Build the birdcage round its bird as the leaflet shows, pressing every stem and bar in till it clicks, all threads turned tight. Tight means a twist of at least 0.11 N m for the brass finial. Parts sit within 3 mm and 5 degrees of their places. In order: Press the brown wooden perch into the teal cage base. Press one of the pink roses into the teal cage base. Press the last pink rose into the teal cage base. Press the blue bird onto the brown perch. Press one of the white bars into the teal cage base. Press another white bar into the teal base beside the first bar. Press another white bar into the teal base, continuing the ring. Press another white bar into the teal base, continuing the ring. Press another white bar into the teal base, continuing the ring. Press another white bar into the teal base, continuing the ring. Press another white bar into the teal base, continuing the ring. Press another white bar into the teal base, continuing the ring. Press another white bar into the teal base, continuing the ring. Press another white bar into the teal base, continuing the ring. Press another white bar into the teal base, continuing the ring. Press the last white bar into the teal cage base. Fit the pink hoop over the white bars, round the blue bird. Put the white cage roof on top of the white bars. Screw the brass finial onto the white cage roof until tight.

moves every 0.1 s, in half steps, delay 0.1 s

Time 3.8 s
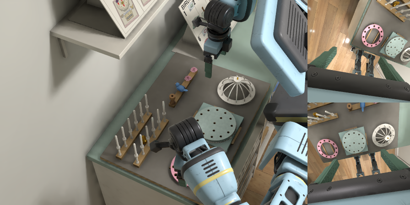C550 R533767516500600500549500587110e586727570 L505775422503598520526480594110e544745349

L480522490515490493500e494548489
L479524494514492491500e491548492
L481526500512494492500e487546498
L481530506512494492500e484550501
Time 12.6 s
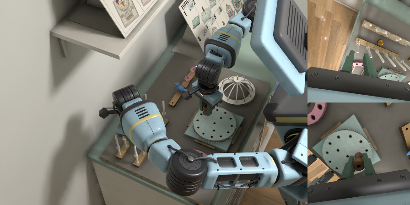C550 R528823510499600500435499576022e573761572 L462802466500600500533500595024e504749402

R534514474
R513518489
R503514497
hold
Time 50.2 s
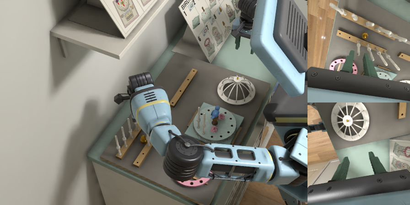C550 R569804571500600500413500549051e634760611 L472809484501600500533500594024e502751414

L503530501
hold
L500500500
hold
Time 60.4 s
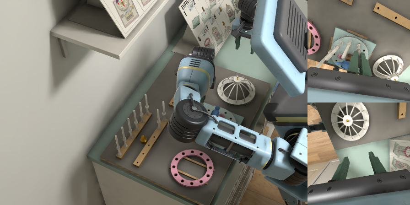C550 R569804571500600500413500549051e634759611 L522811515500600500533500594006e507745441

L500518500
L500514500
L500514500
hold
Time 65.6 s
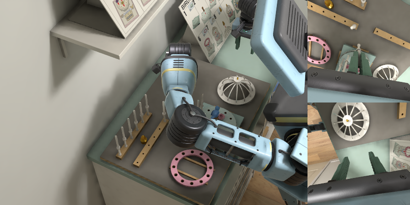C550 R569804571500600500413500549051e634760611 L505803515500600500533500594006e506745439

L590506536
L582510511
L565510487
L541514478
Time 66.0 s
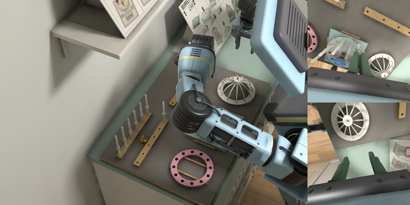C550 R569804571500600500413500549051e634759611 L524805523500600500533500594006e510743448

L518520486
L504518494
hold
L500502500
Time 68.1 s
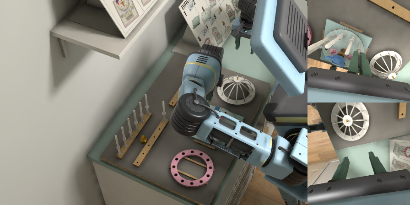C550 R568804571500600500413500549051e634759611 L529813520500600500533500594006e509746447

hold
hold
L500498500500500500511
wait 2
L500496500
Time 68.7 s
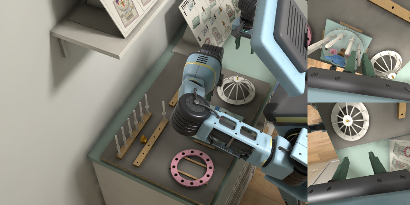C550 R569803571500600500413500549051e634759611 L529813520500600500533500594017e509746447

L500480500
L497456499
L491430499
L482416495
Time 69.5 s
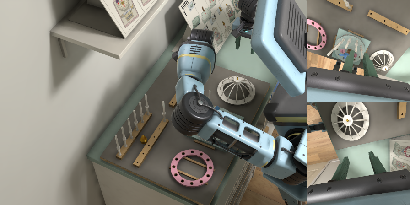C550 R569804571500600500413500549051e634759611 L518793517500600501533499594024e510738442

L394514478498500501500
L397520481
L405536485e489526493
L420552488
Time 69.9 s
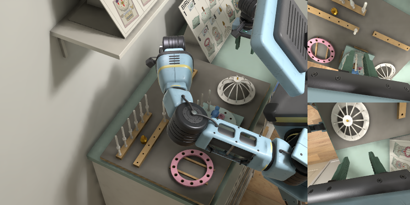C550 R569804571500600500413500549051e634759611 L496796513501600500533500594024e506744437

L449572493
L476586497
L494576500
L500554500
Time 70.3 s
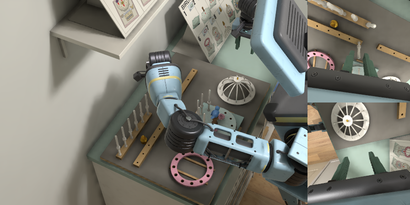C550 R569804571500600500413500549051e634759611 L486812511501600500533500594024e504752437

L500528500e499506503
hold
hold
L503500501
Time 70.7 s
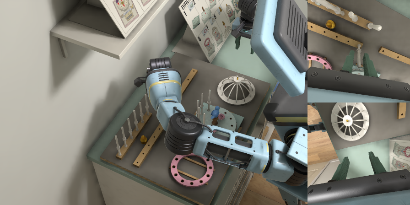C550 R569804571500600500413500549051e634759611 L486817511500600500533500594024e503755437

L503500501500500500476
hold
hold
hold
L500496500
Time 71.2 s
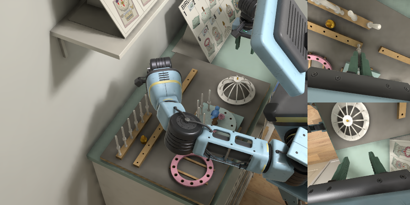C550 R569804571500600500413500549051e634759611 L486817511500600500533500594006e503755437

L500480500
L503462501
L518452511
L540452521
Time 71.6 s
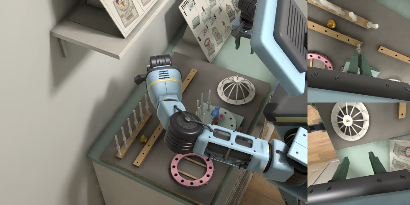C550 R569804571500600500413500549051e634759611 L487813511500600500533500594006e504753437

L568462535
L586474546e518476536
L596484549e521478546
L599490546e521484546
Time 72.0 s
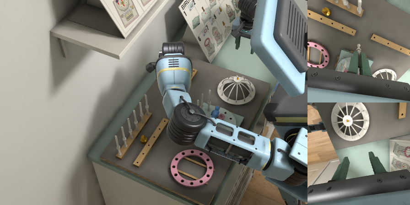C550 R569804571500600500413500549051e634759611 L500805518500600500533500594006e506748442

L602496541e522484543
L603502532
L600508512
L594510492
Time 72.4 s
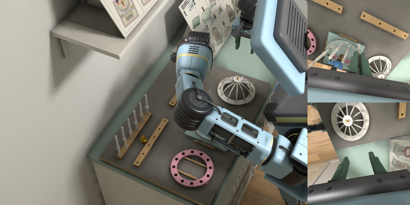C550 R569804571500600500413500549051e634759611 L522804527500600500533500594006e511744452

L568508470e500486487
L543508457
L518514465
L505518484
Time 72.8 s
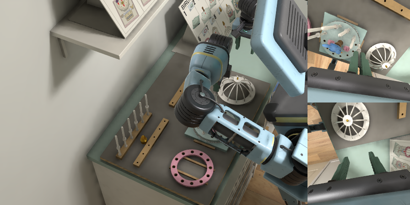C550 R569804571500600500413500549051e634760611 L537806522500600500533500594006e512742451

L501514496
hold
hold
hold
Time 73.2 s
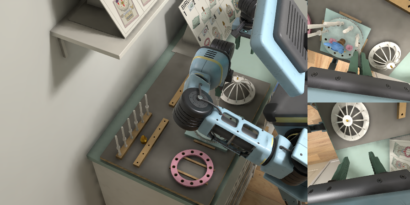C550 R569804571500600500413500549051e634760611 L538808520500600500533500594006e511743449

L498508501
L498516501
L500520500
L500518500
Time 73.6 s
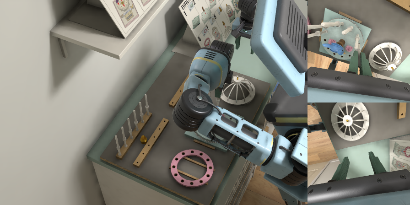C550 R569804571500600500413500549051e634760611 L537811520500600500533500594006e510744450

L500516500502500499500
L500514500
L500514500
L500516500
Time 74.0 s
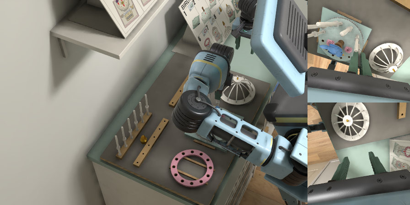C550 R569803571500600500413500549051e634760611 L538813520500600501533499594006e510746450

hold
hold
L500506500
L500498500
L500496500
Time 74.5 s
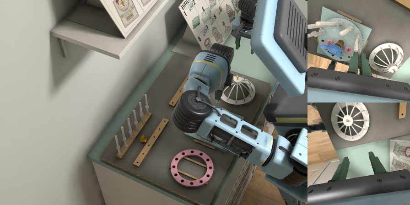C550 R569804571500600500413500549051e634760611 L538813520500600500533500594006e510746450

hold
hold
L500496500500500500511
L498498501
hold
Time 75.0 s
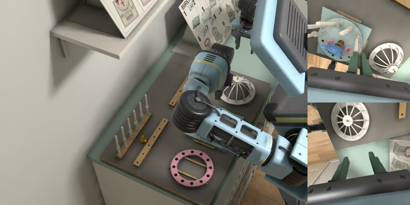C550 R569803571500600500413500549051e634760611 L538813520500600500533500594014e510746450

L500498500
L500480500e506482500
L498458501
L493438504
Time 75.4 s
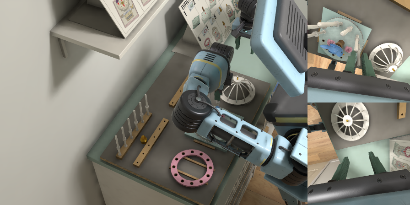C550 R568804571500600500413500549051e634759611 L537811520500600500533500594017e510744449

L480430509500498500507
L452444514
L426470518
L409498513e492514496
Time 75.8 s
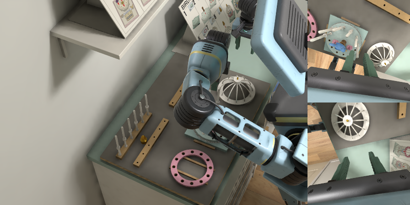C550 R569803571500600500413500549051e634759611 L532798522500600501532499595024e511739448

L401516505e489518493
L399528495
L401534486
L403538479
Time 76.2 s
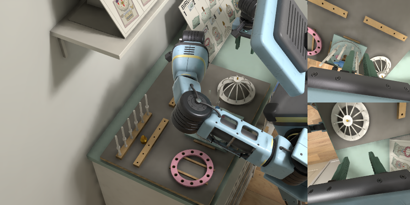C550 R569803571500600500413500549051e634759611 L512800523501600500532499595024e509744446

L403536479
L402532483
L401528488e496522508
L405524497
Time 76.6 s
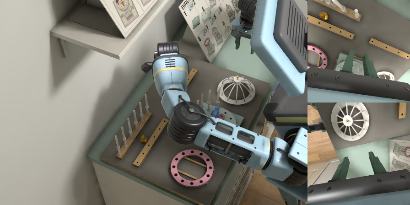C550 R569804571500600500413500549051e634759611 L491808519501600500532499595024e506751443

L411520510
L433518513
L458514514499502503500
L480522509
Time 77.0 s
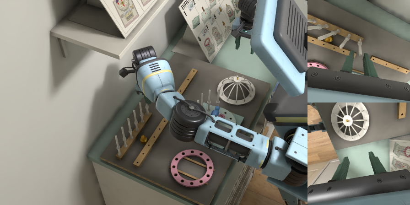C550 R568804571500600500413500549051e634759611 L472812519501600501532499595024e507757451

L495530504
L501522502
hold
hold
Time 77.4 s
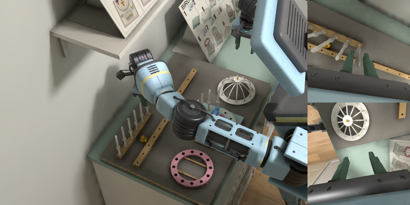C550 R568804571500600500413500549051e634759611 L470817520500600500533500594024e508760454

L500500500
hold
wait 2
L501500497500500500476
hold
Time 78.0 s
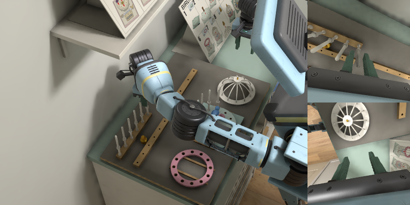C550 R569804571500600500413500549051e634759611 L470817520500600500533500594024e508761454

hold
hold
hold
L500500500
L500488500
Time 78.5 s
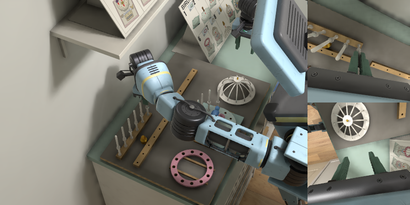C550 R569804571500600500413500549051e634759611 L470817520500600500533500594006e508760453

L500468500
L514454504
L537450509e504464494
L566456516e503460491
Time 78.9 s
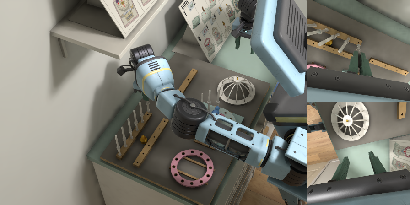C550 R568804571500600500413500549051e634759611 L472810521500600500533500594006e508758453

L589466522e504464486
L606478522e503472491
L608480522e505476496
L610490521e509478501
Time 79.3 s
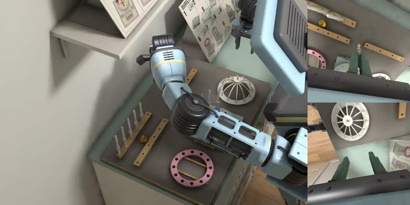C550 R569803571500600500413500549051e634759611 L492803525499600500533500594006e509750451

L612494520e512480511
L612494516e513482513
L613498512e514484517
L612502508e515486520
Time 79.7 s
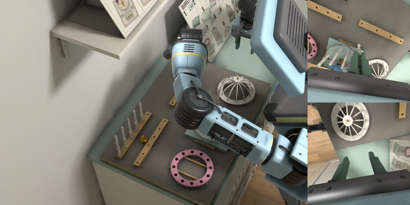C550 R569804571500600500413500549051e634760611 L516802529499600500533500594006e511745452

L612506501e516482518
L607510486501500497500e511484509
L594512465e503488495
L565512447e493490479
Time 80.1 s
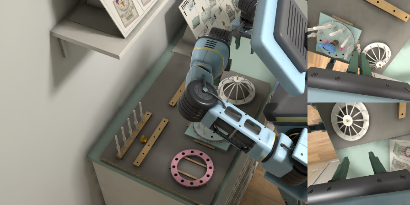C550 R569804571500600500413500549051e634759611 L539804528500600500533500594006e514742456

L528510438e486490463
L506514448
L498520469
L498518488
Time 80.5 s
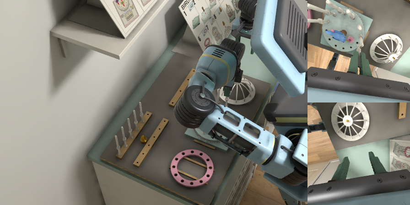C550 R569804571500600500413500549051e634759611 L545807517500600501533499594006e512740449

hold
hold
hold
L498508501
L497518503
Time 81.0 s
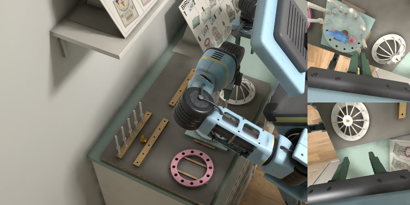C550 R569804571500600500413500549051e634759611 L545808516500600500533500594006e511741448

L499520503
L500518500
L499516498
L500516500
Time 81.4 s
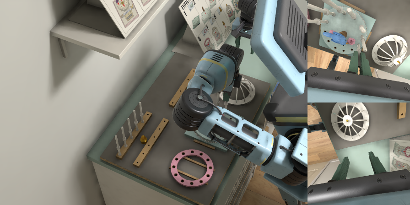C550 R569804571500600500413500549051e634759611 L545812516500600500533500594006e511743449

L500514500
L500516500
hold
hold
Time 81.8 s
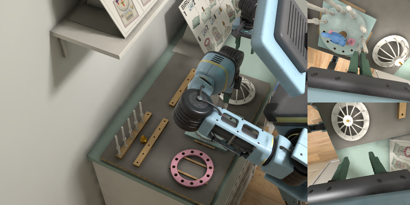C550 R569803571500600500413500549051e634759611 L545813516500600500533500594006e510744450

L498506501
L498498501
L498496501
hold
hold
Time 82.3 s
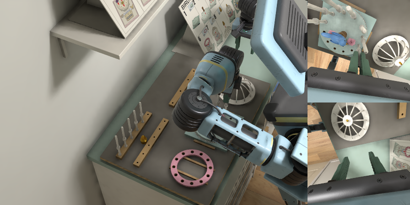C550 R569804571500600500413500549051e634759611 L545813516500600500533500594006e510744449

L498496501500500500511
L498498501
hold
L502496499
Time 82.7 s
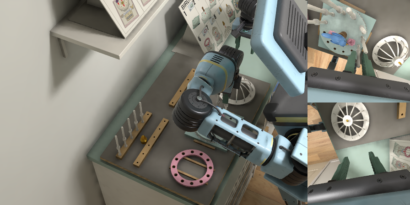C550 R569803571500600500413500549051e634759611 L545813516500600500533500594017e510744449

L502478499
L498458501
L489434499e508466485
L478418497500498500507e510460478
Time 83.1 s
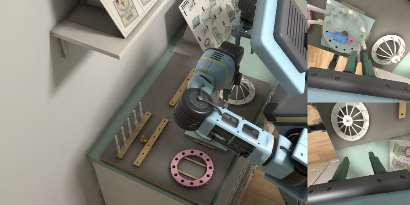C550 R569804571500600500413500549051e634759611 L544807516500600500533500594017e511742448

L452422495
L425440491
L406462489
L398480489
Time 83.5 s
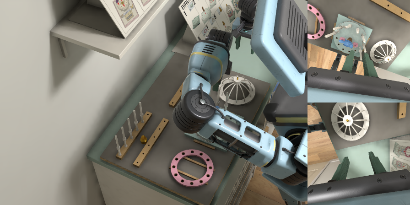C550 R569803571500600500413500549051e634760611 L532791515500600501532499595024e511736442

L394494490498500501500e489510478
L393500493
L393504493
L393508493
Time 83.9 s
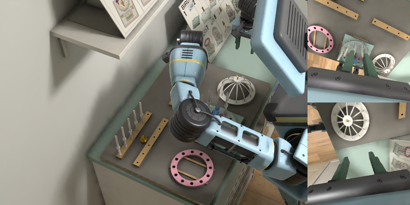C550 R569803571500600500413500549051e634759611 L510790513501600500533500595024e508739436

L395512494
L396516496
L396522496e497520522
L398528497e500522525
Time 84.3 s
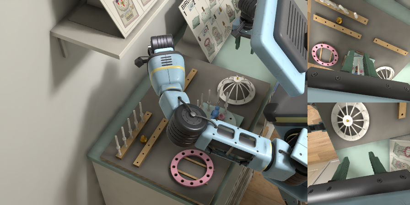C550 R569804571500600500413500549051e634759611 L487793511501600500532500595024e506745437

L405542499e498532534
L416558502
L442576504
L470586505
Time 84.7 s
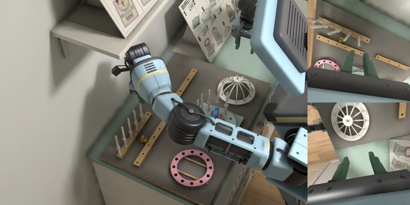C550 R569804571500600500413500549051e634759611 L467803510501600500532500595024e506751443

L489574504
L499552503
L500528500
hold
